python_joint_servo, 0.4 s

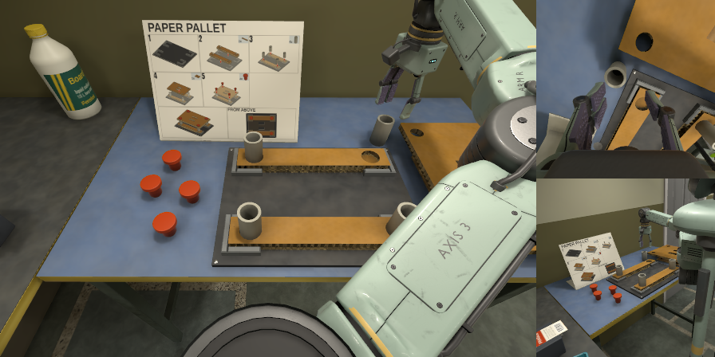R joints 58 109 -88 55 -75 102 -113, 785 -306 140, -1 1 -100, -92 -38 1, 61. Torso joints 619. Base. Head 0 49. Camera 234 0 496, 66 0 -75, 0 -100 0
arm.servo_j([1.010, 1.894, -1.535, 0.968, -1.314, 1.788, -1.971])
arm.gripper.move(0.061)
torso.move(0.619)
base.move(0.000, 0.000, 0.000)
head.move(0.000, 0.850)

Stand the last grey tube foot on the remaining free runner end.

arm.servo_j([0.946, 1.859, -1.567, 0.880, -1.352, 1.755, -2.009])
head.move(0.002, 0.849)
